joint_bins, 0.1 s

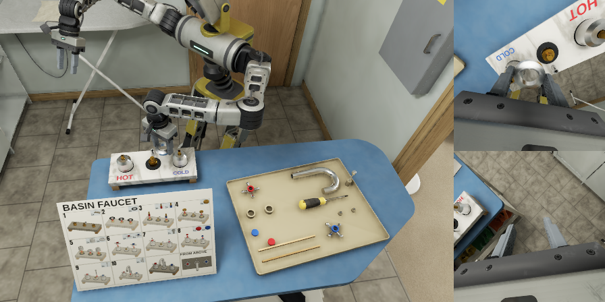R joints 139 64 -124 102 -78 70 21, 498 -318 297, 46 12 -88, 24 -97 0, 52. L joints 98 34 -94 95 -83 90 67, 461 132 165, -1 1 -100, 10 -99 -1, 55. Torso joints 433. Base. Camera 922 748 1040, -52 -38 -76, -63 77 5

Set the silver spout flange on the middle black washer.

128 128 128 128 128 128 128 120 125 119 127 120 126 125 130 105 128 128 128 128
